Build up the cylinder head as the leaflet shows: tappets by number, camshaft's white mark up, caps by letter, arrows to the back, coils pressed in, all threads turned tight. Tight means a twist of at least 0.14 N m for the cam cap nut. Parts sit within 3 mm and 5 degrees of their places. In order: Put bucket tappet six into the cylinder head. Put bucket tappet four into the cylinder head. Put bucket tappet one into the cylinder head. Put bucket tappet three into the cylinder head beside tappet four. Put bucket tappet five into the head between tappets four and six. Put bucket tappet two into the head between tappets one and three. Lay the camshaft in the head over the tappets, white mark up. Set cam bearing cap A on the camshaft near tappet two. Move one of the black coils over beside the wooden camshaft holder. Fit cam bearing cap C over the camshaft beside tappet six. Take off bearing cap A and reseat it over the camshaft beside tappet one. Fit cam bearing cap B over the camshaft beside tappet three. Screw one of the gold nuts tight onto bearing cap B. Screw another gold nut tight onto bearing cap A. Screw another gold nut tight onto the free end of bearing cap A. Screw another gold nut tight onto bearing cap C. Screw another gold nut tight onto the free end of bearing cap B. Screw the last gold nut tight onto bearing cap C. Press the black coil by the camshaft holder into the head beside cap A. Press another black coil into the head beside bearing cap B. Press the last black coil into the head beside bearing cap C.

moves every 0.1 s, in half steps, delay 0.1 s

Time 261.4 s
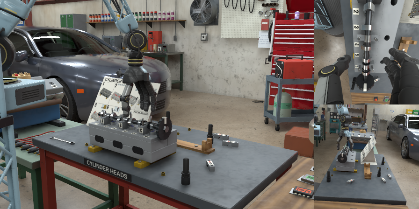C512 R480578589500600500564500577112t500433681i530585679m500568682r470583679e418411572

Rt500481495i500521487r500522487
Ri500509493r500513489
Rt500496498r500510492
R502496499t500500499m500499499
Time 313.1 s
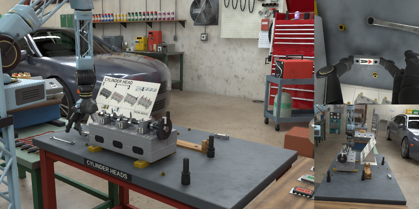C512 R415623652500600500414500552066t500454676i530608669m500543678r470609669e413439629

R510408492500512500500i500492505r500493504
R512390487500518500500e506422387
R514380481500522500500e492420380
R517380478499528503500r500497501e482426382
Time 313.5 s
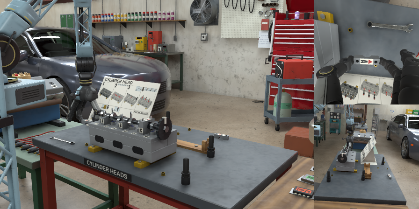C512 R416604650501600500419501559066t500454676i530600675m500543678r470601674e415425611

R528390467499542503500e472434388
R537404459501558502500r500497501e462442401
R545432452500570500500r500496501e464458426
R548460448498576501500e472474453
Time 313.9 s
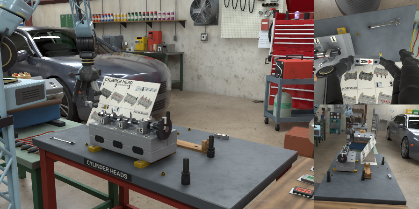C512 R421583645501600500435500576066t500454676i530599675m500544678r470598675e408410587

R550484447499576503500
R551496445501576502500
R550500443500578500500
R549500446500576500500
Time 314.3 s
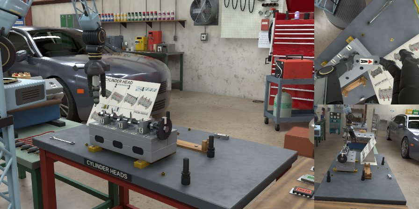C512 R433575632500600500494500600066t500454676i530599675m500544678r470594676e404406579

R548500448500574500500
R547500451499570498500
R537498459499556498500
R524500473500538500500
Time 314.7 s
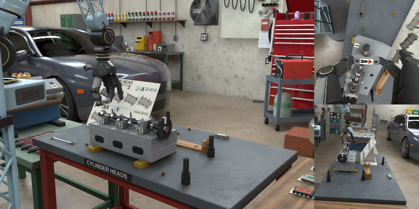C512 R443575620500600501548500588066t500454676i530599675m500544678r470594676e404405577

R512506487498520501500
R505510496497506499500
R500510500
R498508501
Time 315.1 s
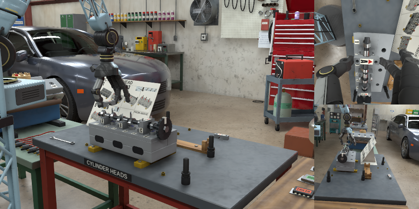C512 R447576617500600500564500577066t500454676i530599675m500544678r470594676e405406577

hold
R502502499
hold
hold
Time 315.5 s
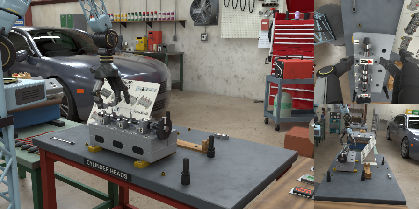C512 R447578617500600500563500577066t500454676i530599675m500544678r470594676e405407578

hold
R499506498504500505500
R498512496507500508500
R501512497507500506500
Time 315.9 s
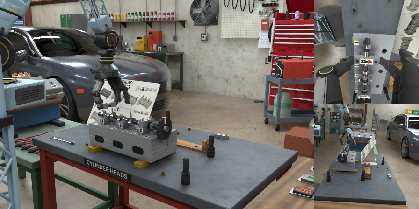C512 R446579616498600501563500577066t500454676i530599675m500544678r470594676e407407577

R500510500
R498508501
R500508500
R500506500
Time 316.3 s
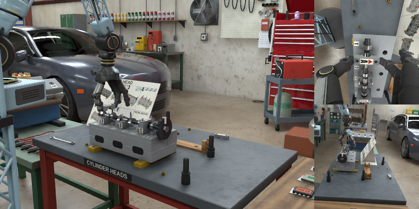C512 R446581616497600503563499577066t500454676i530599675m500544678r470594676e411408576

hold
hold
hold
R500508500
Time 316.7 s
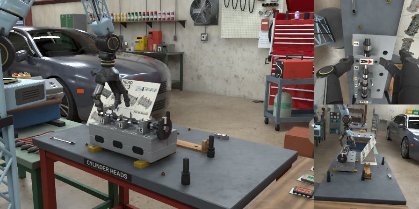C512 R446581616497600504563499577066t500454676i530599675m500544678r470594676e411409576

R500516500
R500520500
R500520500
R500520500
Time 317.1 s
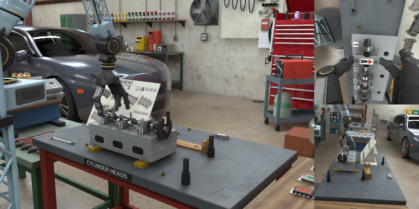C512 R446585616497600503563500577066t500454676i530599675m500544678r470594676e413410578

R499520498
R499512498
hold
R500502500
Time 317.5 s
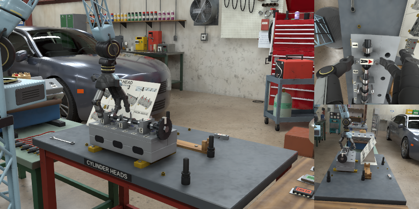C512 R446588616497600503563500577066t500454676i530599675m500544678r470594676e416412580

hold
Rt500513498m500480496
Rt500504499m500493499
R500500500t500499500m500500501
R500496500m500501500
R503490501t500499500
R512474504500496500500m500500499
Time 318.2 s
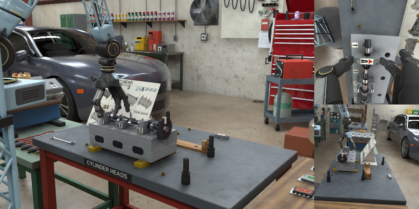C512 R446587616497600503563499577070t500453676i530599675m500546678r470594676e416412580

R526460507502490499500t500497500i500503498m500502500r500504498
R562466514503480497500t500494500i500511494m500506500r500513494
R594478524504470494500t500492500i500515491m500509500r500516491
R612488530504464494500t500493500i500514491m500507500r500520488
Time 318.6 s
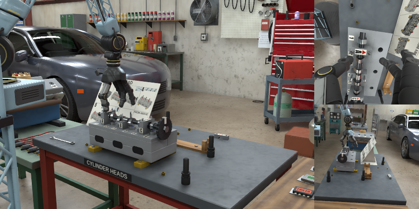C512 R456581618498600505554497584077t500448676i530606671m500549678r470602673e415410575

R613488530503464492500t500496500i500508494r500518488
R613486528505464491500i500505496r500513490
R613488528505464491500i500505496r500507494
R613488528504464490500i500505496
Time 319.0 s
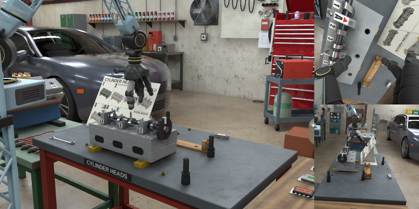C512 R480578625501600508529492595087t500443676i530615665m500554678r470621660e425416572

R613490530504464490500i500505496r500503498e555538482
R612496530503464490500i500505496e560546484
R613506528502464488500i500505495e562552488
R611516528502466488500i500505496
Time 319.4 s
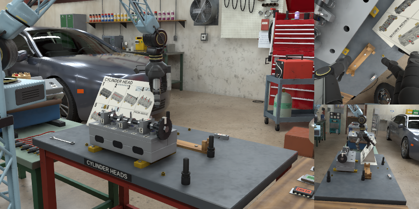C512 R505577631505599511501489599087t500443676i530620661m500554678r470625657e438425568

R607526530504466488500i500505496
R606538528502466488500i500503497
R604546527502466488500i500503497
R602552528502468488500
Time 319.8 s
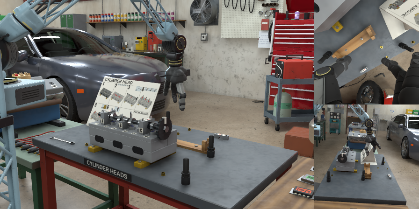C512 R529583637509599513474489596088t500443676i530623658m500554678r470625657e453440567

R599554527501470487500
R597556527501470487500
R598558529501468487500
R599558527501468487500
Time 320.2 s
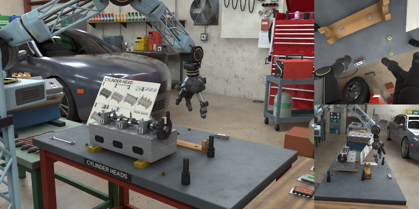C512 R550595643512598516452492587088t500443676i530624657m500554678r470625657e466460569

R597556527501470487500
R591554528501472487500
R585550528499472487500
R571542521500478489500
